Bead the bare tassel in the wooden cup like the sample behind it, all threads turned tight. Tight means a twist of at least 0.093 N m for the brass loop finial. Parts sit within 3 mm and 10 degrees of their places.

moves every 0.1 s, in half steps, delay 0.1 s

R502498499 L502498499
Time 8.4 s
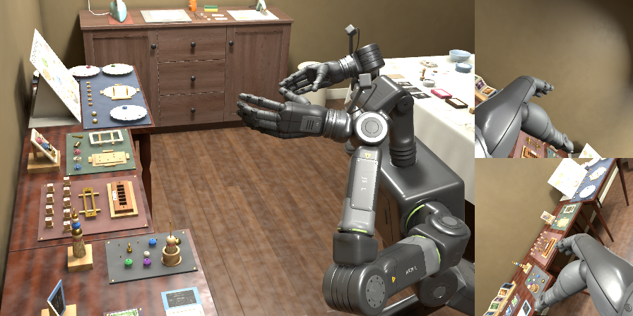C529 R547636595435530430433523571096t515488623i521606624m504606625r487607622l472604602e613656675 L518606503433493574574508567096t515512623i521394624m504394625r487393622l472396602e562674437

Rm500498500
Ri498500500m500481499r500489501l500498501
Ri496500500m500456485r500458494l502476507
Ri495500500m502445462r502436467l506446496
Rm502458456r503449447l507439468
Ri498500500m502482468r502476456l504462454
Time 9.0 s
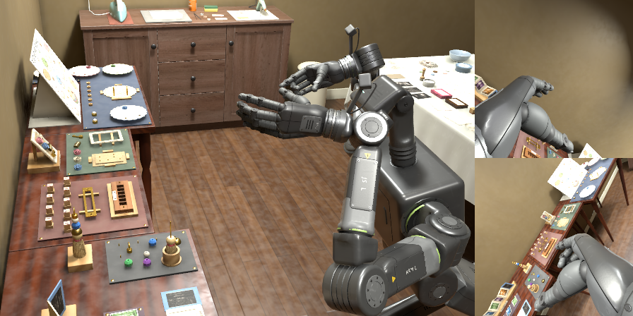C529 R547636595435530430433523571076t515488623i517605624m505553600r488551603l476563606e613656675 L517606503433493574574508567096t515512623i521394624m504394625r487393622l472396602e562674437

Rl502488463
Rm500499494l500500483
Rm500500496r500501495l501500494
Rr500500498 Lm500502500
Rm500500498r500500498 Li498500500m500519499r500511501l500502501
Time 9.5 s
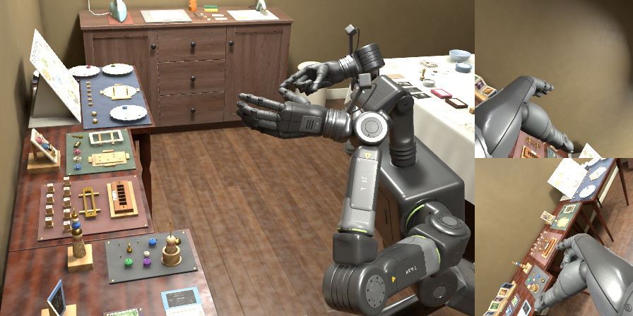C529 R547636595435530430433523571072t515488623i516605624m506544575r490540568l479539560e613656675 L517606503433493574574508567096t515512623i521394624m504394625r487393622l472396602e562674437

Rr500500498 Li496500500m500544485r500542494l502524507
Rr500500498 Li495500500m502555462r502564467l506554496
Lm502542456r503552448l507561468
Li498500500m502518468l504538454
Ll502512463
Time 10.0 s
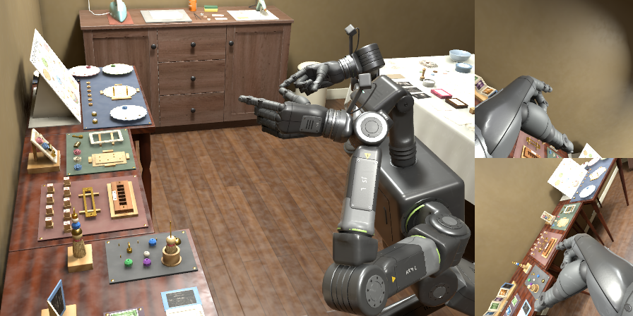C529 R547636595435530430433523571072t515488623i516605624m506544574r490540566l479539559e613656675 L517606503433493574574508567072t515512623i516396624m506455585r490460581l478458587e562674437

Lm500501494l500500483
Lm500500496r500499495
R504492499r500501500 L504492499l500500498e495500509
R508478501e508480501 L510476500500500503500e487496525
R510460500500500503500e515460503 L514456502e486486537
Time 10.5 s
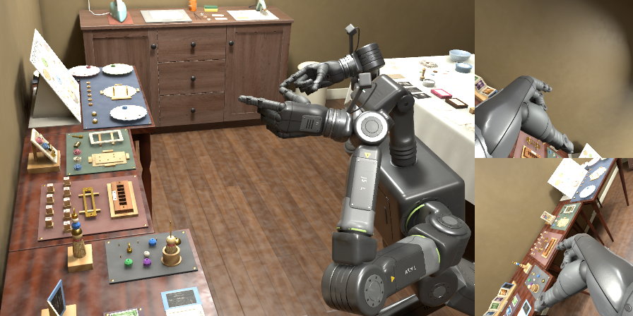C529 R547635595435530430433523571072t515488623i516605624m506544574r490540566l479539559e614655676 L518605503433493574574508567072t515512623i516395624m506456575r490460567l478461560e562674437

R510446500e521444501 L511444501e489474544
R507438499e524434499 L507436499e490466546
R503444500e520438500 L503446498e495470539
R499454498e517444502 L500456497e502474529
R499460498e515448503 L498462497e506476523
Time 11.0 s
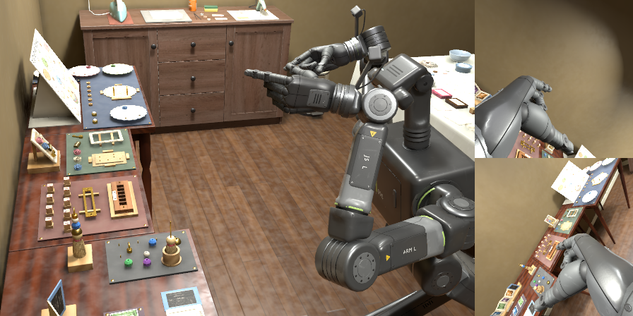C529 R549622596435529430433523571072t515488623i516605624m506544574r490540566l479539559e619642676 L520591503434492574574509567072t515512623i516395624m506456575r490460567l478461560e559668448

R499460498e514446502 L496460498e505474526
R499458498e514442502 L496456498e503474530
R498456497e513440500 L496458498e502476534
R495462497e511442501 L495466497502500499500e500482538
R495476497500500497500e505456503 L493482495e497494538
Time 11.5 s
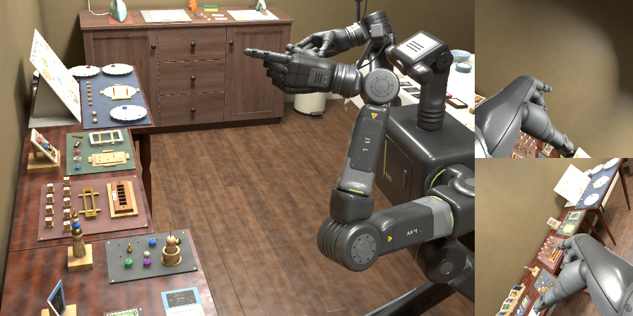C529 R548612596435529430433523571072t515488623i516605624m506544574r490540566l479539559e622628676 L519581503433492574574509567072t515512623i516395624m506456575r490460567l478461560e560661455

R495492497 L492494496e495504532
L493502498e495506519
L498500497
L502496496500500500500
L503496498
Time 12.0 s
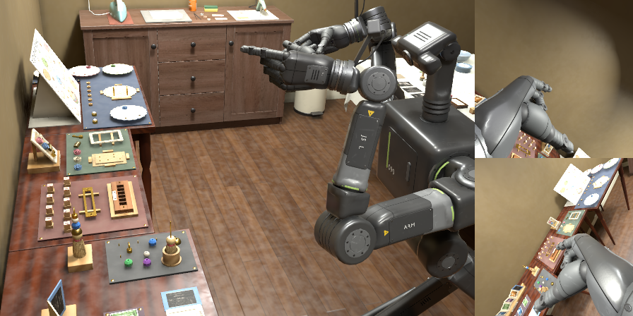C529 R547610596436530430433523571072t515488623i516605624m506544574r490540566l479539559e623622676 L517581503433492574574508567072t515512623i516395624m506456575r490460567l478461560e560662461

hold
B505500502
B516499507
B530498513
B542497518
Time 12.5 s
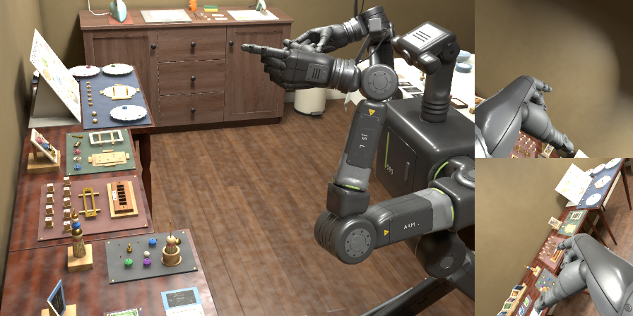C529 R545609594436529429432523570072t515488623i516605624m506544574r490540566l479539559e619622676 L517579501433492573573509568072t515512623i516395624m506456575r490460567l478461560e558661460

B552496522
B559496526
L503498498500500500500 B561496527
B561496527
L508496497 B557497525
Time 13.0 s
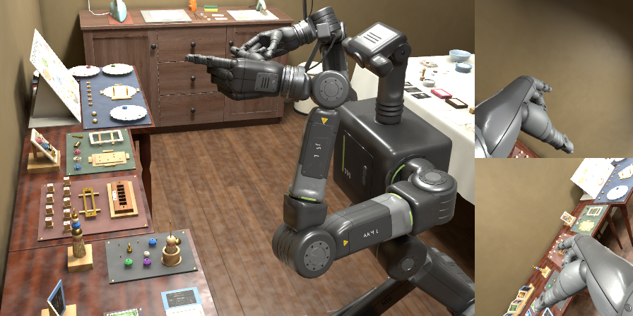C529 R509610581443530423427524564072t515488623i516605624m506544574r490540566l479539559e581622670 L489581486426493567567508574072t515512623i516395624m506456575r490460567l478461560e538661449

B552497523
B542497518
B531498513
B516499507
hold
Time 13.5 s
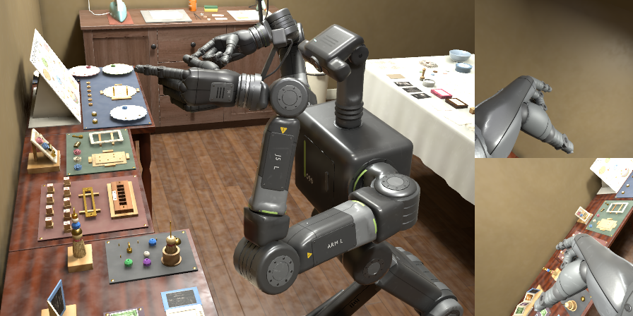C529 R484611568449530420422524558072t515488623i516605624m506544574r490540566l479539559e547622662 L470581472422493562561508579072t515512623i516395624m506456575r490460567l478461560e521661438

hold
hold
hold
hold
hold
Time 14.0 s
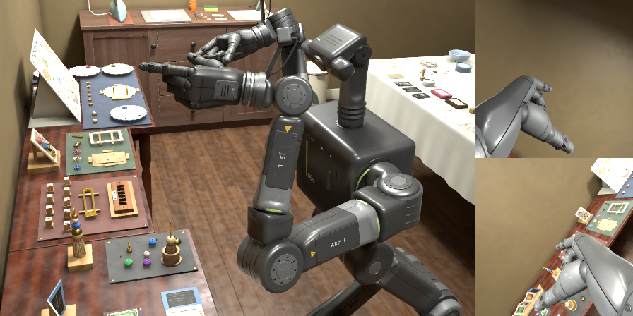C529 R486610569449530420422523558072t515488623i516605624m506544574r490540566l479539559e546622661 L473580473422493562561509579072t515512623i516395624m506456575r490460567l478461560e520661438

hold
hold
hold
hold
hold
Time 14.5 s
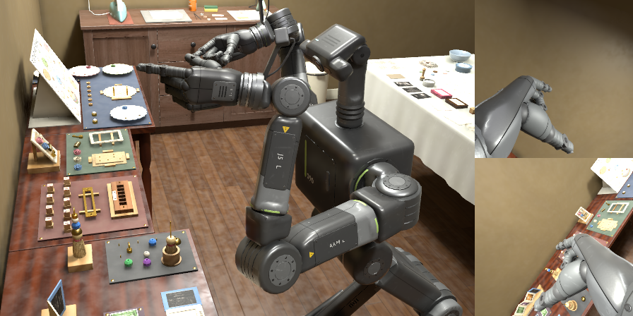C529 R485610569449530420422523558072t515488623i516605624m506544574r490540566l479539559e546622661 L472580472422493562561508579072t515512623i516395624m506456575r490460567l478461560e520661438

R492504493501496502500t500505501i500496501 L502516499499504498500t500495501i500504501
R483510488500490503500t500510501i500490501 L504534499498508494500t500490501i500510501
R470522481498482504500t500512501i500489501 L506560498494514489500t500488501i500511501
R460528475498478507500t500511499i499487496 L507576499495518487500t500487500i500513500
R452536469499472508500t500511494i499487488 L507592499492520483500t500488500i500513500
